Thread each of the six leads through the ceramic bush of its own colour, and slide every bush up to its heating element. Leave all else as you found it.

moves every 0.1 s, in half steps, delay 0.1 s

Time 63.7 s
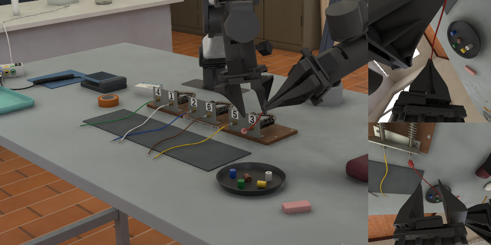C519 R533595534507597478592486464040 L531581511413530461547575453001

R489512522512506511500
hold
hold
hold
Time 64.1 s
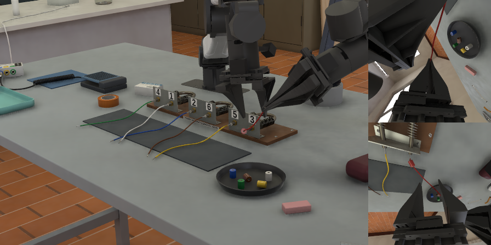C519 R532596535503598479592489463040 L531581511413530461547575453001

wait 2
R491536523519508506492 L496514487504502503500
R489562524525516505500 L491514476507502506500
R484584527532524504500 L488524459513500507500
R480596537538530506500 L484524446514500509500
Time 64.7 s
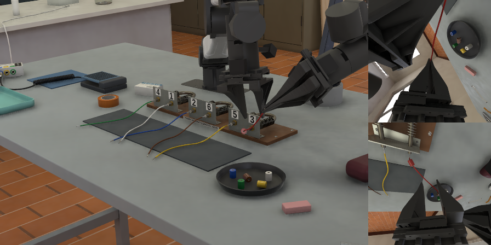C519 R532598534503598480591489460032 L531584509413531461547575454001

R480588541536530505500 L482516445512500511500
R480574541534530503476 L478504449509502514500
R478550536529532498500 L471498463509504516500
R478526528522534492496 L463498470507502516500
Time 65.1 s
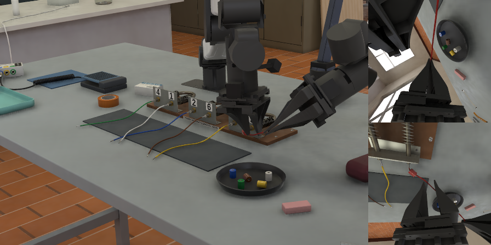C519 R531607536501600490586494449006 L531592504414537465549578461001

R474510529521534488500 L453498472507498516500
R470500537521536486505 L442498472505494515500
R465496540521536486500 L435502479505492515500
R464494546521534488500 L432502484505490517500
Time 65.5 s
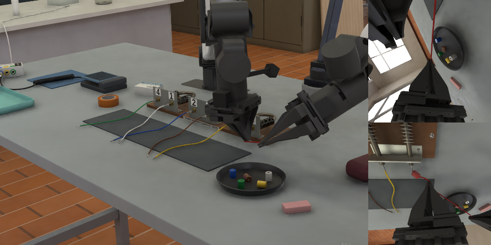C519 R527610538504600496578494437004 L527598504413539470548581467001

R469486541518532489500 L439502490505488515500
R476480536514528491500 L447500489503486515500
L458488483
R494478519 L467480479497488514500
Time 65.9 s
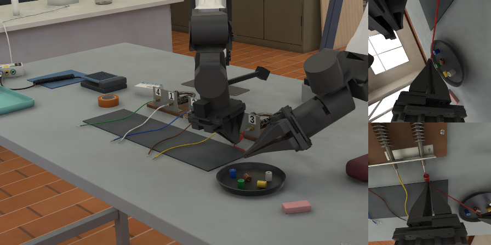C519 R522613543509599505568498427004 L521603507413539472547584472001

R498476512503508496500
hold
R498474508
hold
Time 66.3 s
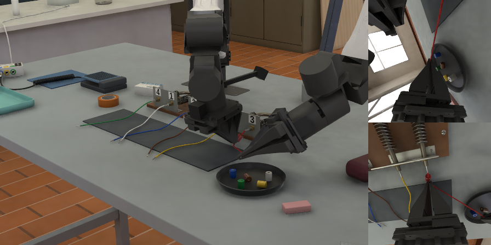C519 R522613544510599507566498425004 L519603507412538471546585473001

hold
hold
hold
hold
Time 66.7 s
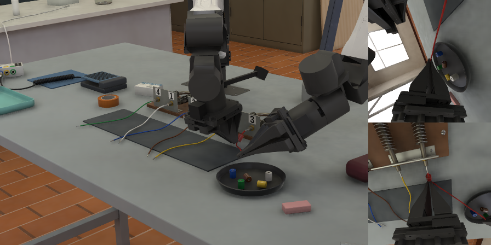C519 R522613544510599507566498425004 L519602507412537470545585473001

R493484503500506502500 L489482473493490507500
R488490498499508506500 L494478468491486506500
R486492497 L495478466491484506500
R486492497499508506500
R488492498499506506500
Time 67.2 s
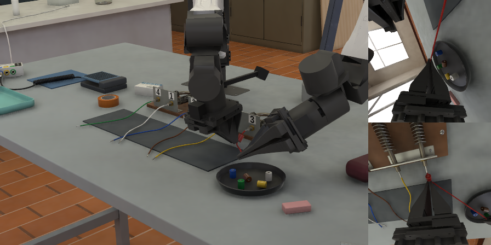C519 R521613544510599507564499423005 L519602506413537468546585474001

hold
hold
hold
hold
hold
